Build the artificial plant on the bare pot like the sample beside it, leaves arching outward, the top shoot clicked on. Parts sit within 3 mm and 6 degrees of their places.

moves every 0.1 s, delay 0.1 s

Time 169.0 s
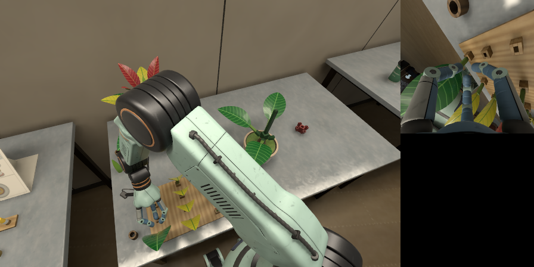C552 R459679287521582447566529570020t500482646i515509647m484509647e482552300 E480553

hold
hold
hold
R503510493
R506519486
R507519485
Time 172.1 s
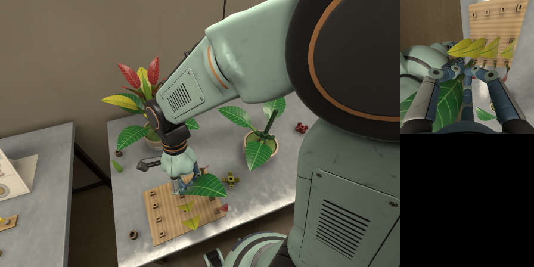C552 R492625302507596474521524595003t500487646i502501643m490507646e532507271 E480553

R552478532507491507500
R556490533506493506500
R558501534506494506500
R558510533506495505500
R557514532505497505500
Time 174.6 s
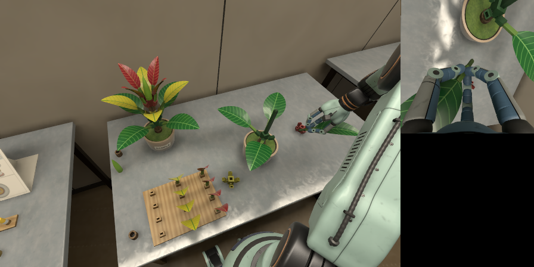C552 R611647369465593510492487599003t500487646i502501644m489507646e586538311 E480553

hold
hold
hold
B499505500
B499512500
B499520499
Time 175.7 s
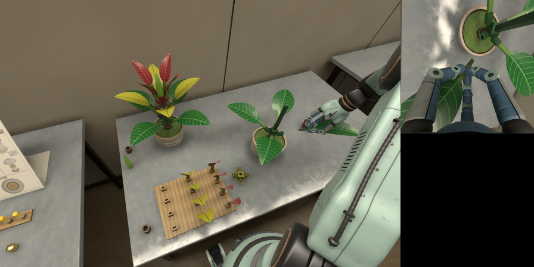C552 R611647369465593510492486599003t500487646i502501644m489507646e585538310 E480553

B499518500
B499509500
hold
hold
hold
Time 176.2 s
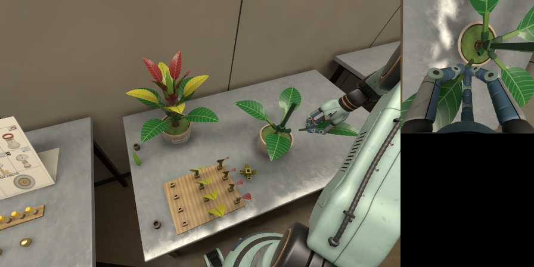C552 R611647369465593510492486599003t500487646i502501644m489507646e586538311 E480553

hold
hold
hold
hold
R495505504i501500500m507493495
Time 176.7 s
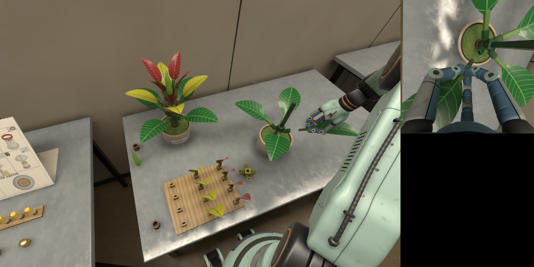C552 R611647369465593510492486599003t500487646i502501644m489507646e586538311 E480553

R491510507
R491510507
R494506504
R497503501
R499501500
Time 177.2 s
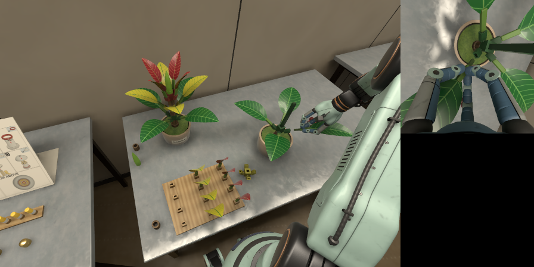C552 R608651371465593510492486599004t500487646i503501644m490507646e585540313 E480553

hold
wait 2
R498500500
R495500499501500500500
R494500499501500501500
R494500499501500501500
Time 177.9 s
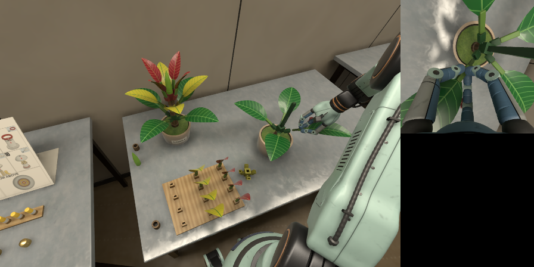C552 R606651371464593511492485599004t500487646i503501644m490507646e584539313 E480553

R496501500
R498502501
R500503502
hold
R500502501
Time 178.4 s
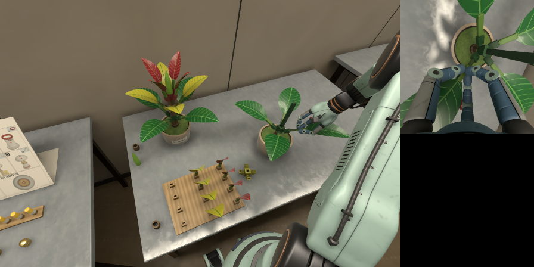C552 R605652372464593512492484598004t500487646i503501644m490507646e584539313 E480553

R500502501
R501502501
R501502501
R499502500
R498502500
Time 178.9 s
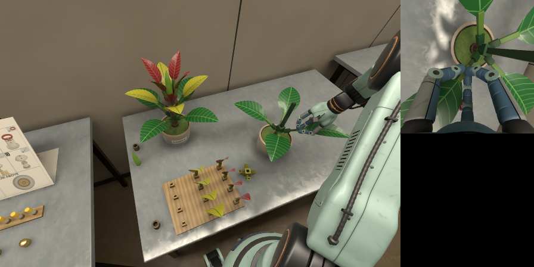C552 R605653372464593512492484598004t500487646i503501644m490507646e584540314 E480553

hold
hold
hold
R495501502496504499500
R491504504493507497500
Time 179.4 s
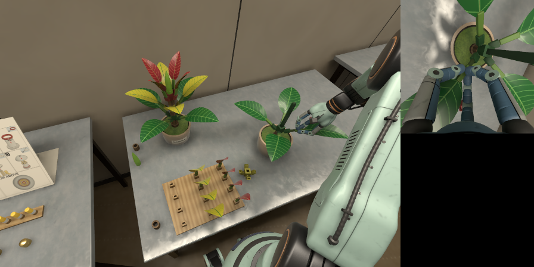C552 R604653372465593510494487599004t500487646i503501644m490507646e583540314 E480553

R489506504494507496500
R490506503498505497500
R494504502500503499500
R498502500500501500500t500505498i499500500m504494497
R500501500t500502499m501498499
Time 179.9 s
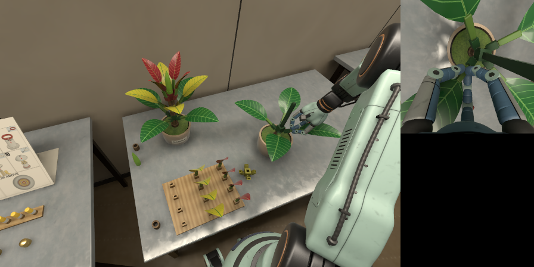C552 R600656374469595508502492600004t500487646i503501644m490507646e580540316 E480553

Rt500499500i501501500m499501500
Rt500497500i503502500m497502500
R500500500t500496500i504502500m497502500
Rm497501500
Rt500499500i506503501
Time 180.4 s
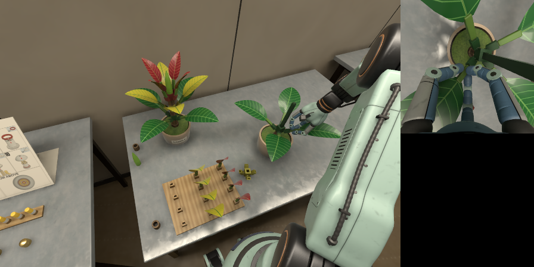C552 R600656374469595508501492600011t500483646i506503644m487509646e580540316 E480553

Ri507504502
Ri507504502
Ri505504502m499500501
hold
hold
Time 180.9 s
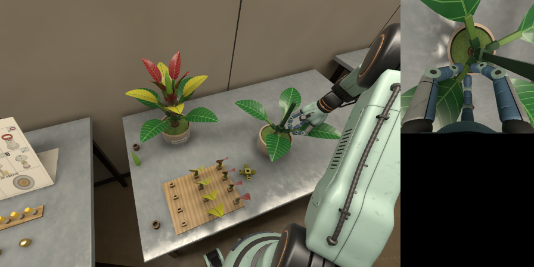C552 R600656374469595508501492600018t500483646i514508646m485509647e580540316 E480553

hold
R501490501i501500500
R501477501t500498500i503501500m498500499
R502465498499502501500
R502458493498505503500t500494500i506503500m495503500
R498454482495511507500t500491500i508505500m492504500
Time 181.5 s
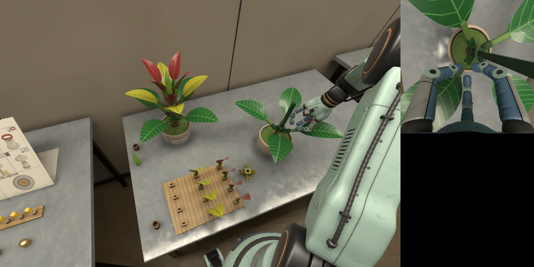C552 R601644373469595508504493600022t500481646i517509646m483509646e578533311 E480553

R489455472493516510500t500494500i505503500m495503500
R470462474494516508500t500492500i507504500m493504500
R451469481495513503500i505503500m495503500
R440478490497509500500
R435483495498507498500
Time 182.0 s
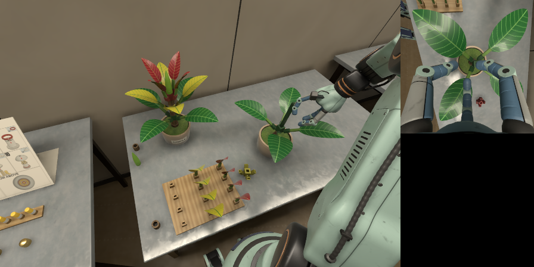C552 R585624362461592509529503596043t500470646i525515646m475515646e565518296 E480553

R435487497499505496500
R435488499500504496500
R435489499500504496500
R434489499500505496500
R434489499501505496500
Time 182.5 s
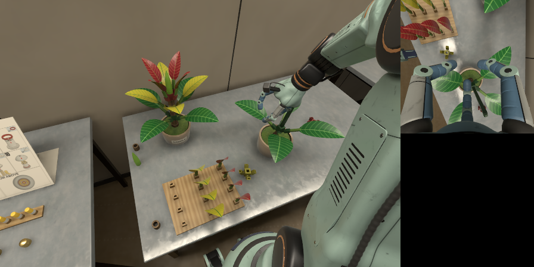C552 R550617361470595512539501592046t500469646i527515646m473515646e547509283 E480553

R434489499501504496500
R434489500500504496500
R435490500500505496500
R434489500501505496500
R435489499501505496500
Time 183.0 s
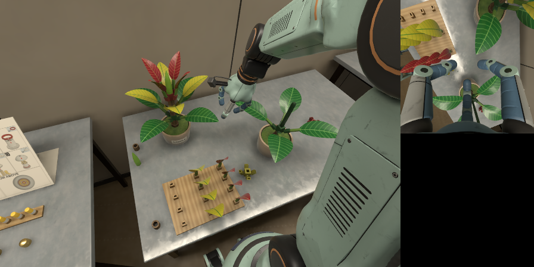C552 R515611361480597515546496588046t500469646i527515646m473515646e539507277 E480553

R435489499501505496500
R435490499501505496500
R435490499501505496500
R434490499502505496500
R435490499502505496500
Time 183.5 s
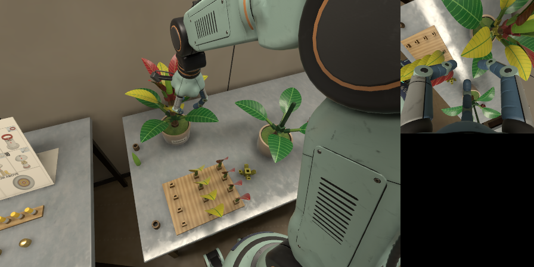C552 R480605360491598518553489584046t500469646i527515646m473515646e527511283 E480553

R436490499501505497500
R435492499502505497500
R435496500502505497500
R436507502502505497500
R440520505502505498500
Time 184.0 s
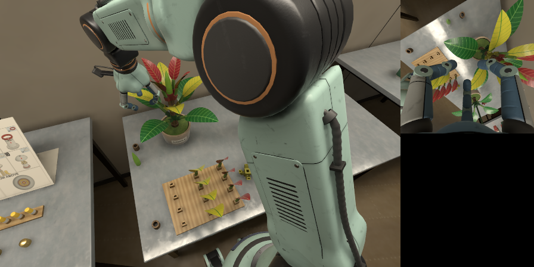C552 R445602360500598522560483578046t500469646i527515646m473515646e505524291 E480553

R449536508502505500500
R463547511502505502500
R476557513501504503500
R486561513501503504500
R492564514501503504500
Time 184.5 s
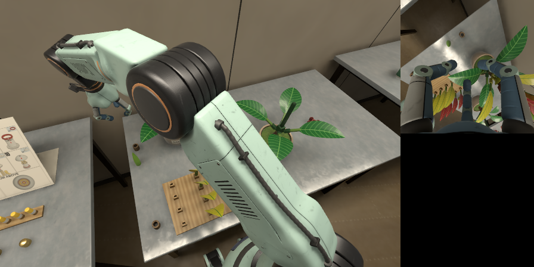C552 R423625366502597524567481572046t500469646i527515646m473515646e487544300 E480553

R495564515501503505500
R496566515501503505500
R496564514501502504500
R496563513501502504500
R497558513500502504500
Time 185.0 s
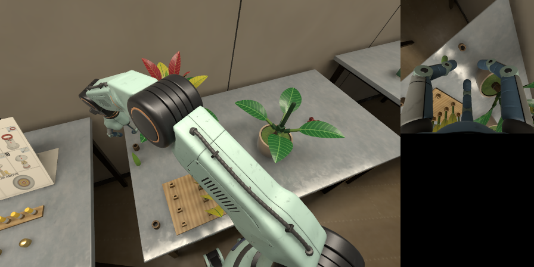C552 R419660373497597525572485568046t500469646i527515646m473515646e481564308 E480553

R498550513
R499540511501501502500
R499527507
R500516504
R500507502
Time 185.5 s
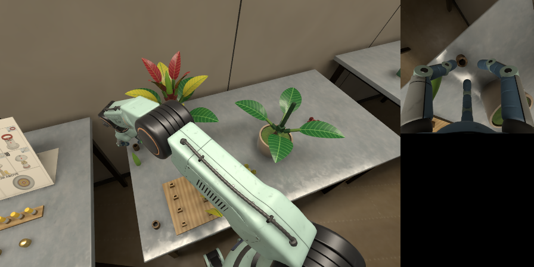C552 R418682378494597525574487566046t500469646i527515646m473515646e479580312 E480553

R501502501
hold
hold
hold
R498508502
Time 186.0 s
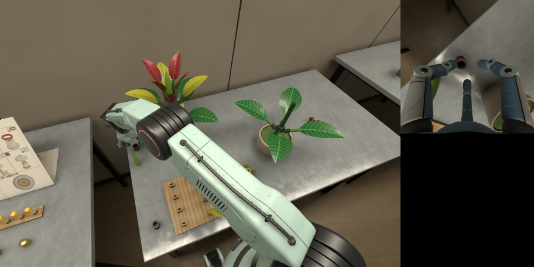C552 R418683378494597525574487566046t500469646i527515646m473515646e479580312 E480553

R497517505
R497520505
R498517505500500500500
R499513503t500503500i496498499m504498499
R499509502t500504500i496498500m503498500
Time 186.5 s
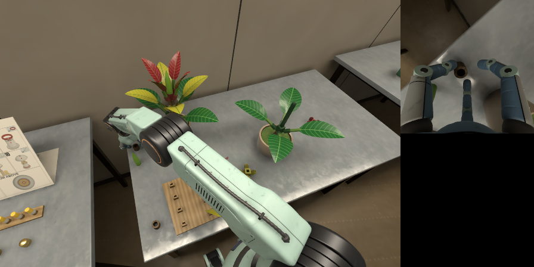C552 R417691380494597525574487566045t500470646i526515646m474515646e478591313 E480553

R499505501t500503500i499499500m501499500
Rt500503499i495497499m505497499
R500500499t500503501i497498501m503499501
R500500498t500504501m503498501
Rt500503501i497498501m503499501
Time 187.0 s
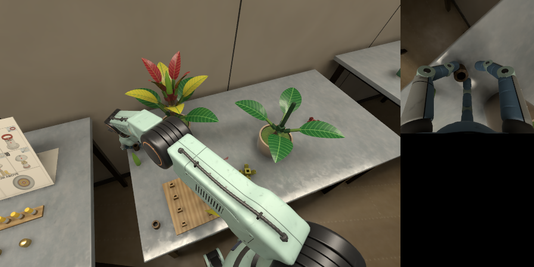C552 R417693380494597525574487566034t500475647i521512647m478513647e478592313 E480553

R501500499i498499499m502499499
Rt500505498i493496497m507496497
Rt500509496i489494495m511492495
Rt500511495i488493494m513491494
Rm511491495
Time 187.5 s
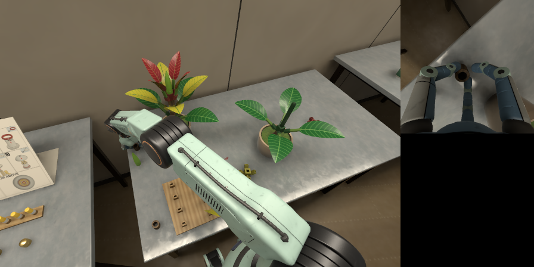C552 R417693380494597525574487566022t500478646i511507643m483513646e478591313 E480553

R500498499t500511496i495497498m510489495
R500487497m509488494
R501473495m509487494
R502458492
R503448489500499500500
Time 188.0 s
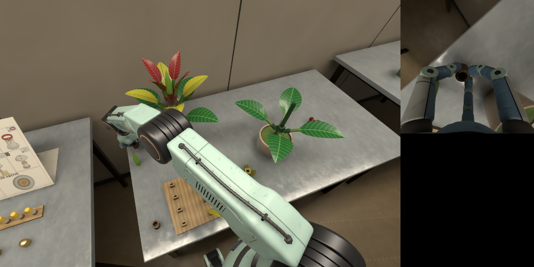C552 R417682378494596526574487566020t500478646i509505642m483513646e479580312 E480553

R504440488502498502500
R506435488504497503500i498499499m508486494
R507435489505496504500
R507434490506496505500
R508434490507496505500
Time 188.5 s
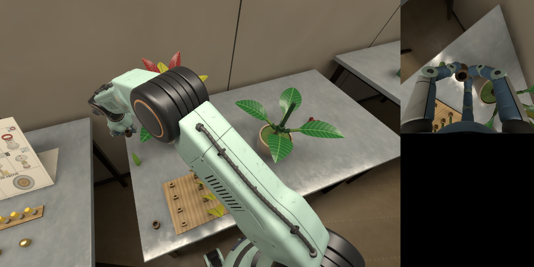C552 R420648372486593533571486569020t500478646i509505642m482512646e488547303 E480553

R511434490507495505500
R517437490506496504500
R525441490504497503500m508486494
R537447491503498502500
R547457492
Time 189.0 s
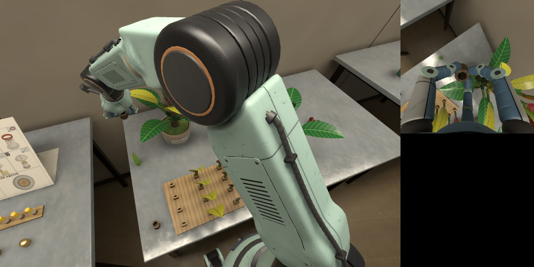C552 R432614366476588541567484573020t500478646i508505642m482512646e507522290 E480553

R556468493
R563478494498501498500
R566486495496502497500
R566492497495502497500
R567494497495503497500
